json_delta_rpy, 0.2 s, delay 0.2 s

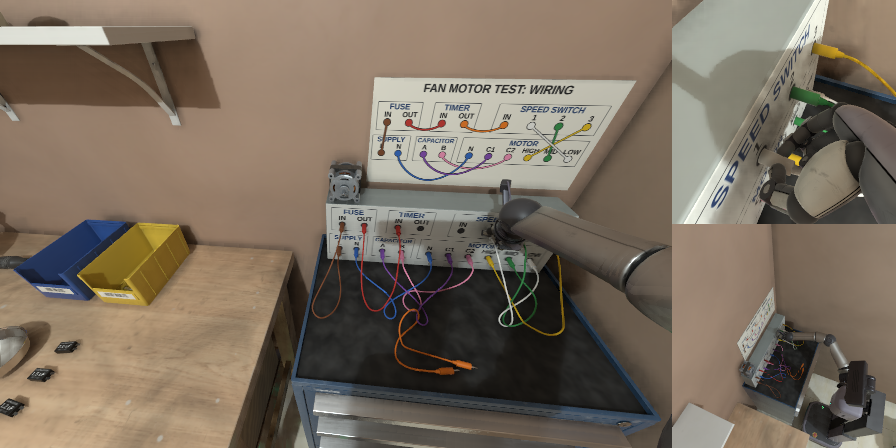R 674 -340 1095, 65 29 -70, 0 -92 -39, 2, tips 14 29 90, 15 48 93, 6 38 53, -9 36 47. Base. Head 6 38. Camera 134 5 1529, 79 8 -61, 10 -100 0

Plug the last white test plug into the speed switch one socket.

{"arm": {"position": {"x": 0.1, "y": -0.5, "z": 0.2}, "rotation": {"roll": -3.9, "pitch": -0.2, "yaw": 0.0}, "grip": 0.00}}
